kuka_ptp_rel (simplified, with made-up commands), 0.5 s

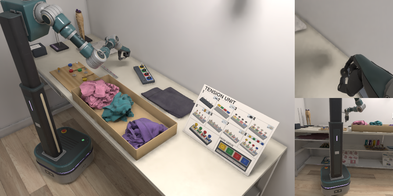R joints 10 42 -21 96 19 -62 43, 531 -313 891, -1 0 -100, 96 -29 -1, 14, tips 17 27 106, 17 68 107, 6 45 63, -10 43 56, -22 41 51. Torso joints 854. Base. Camera -909 -1329 1827, 70 39 -60, 49 -87 0

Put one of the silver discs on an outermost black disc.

PTP_REL {A1 8.97, A2 2.83, A3 0.50, A4 -19.53, A5 13.16, A6 9.92, A7 -15.52}
GRIP(0.2)
SET_index({index_x -0.1, index_y -1.4, index_z -1.4})
SET_little({little_x -0.4, little_y 1.0, little_z 0.0})
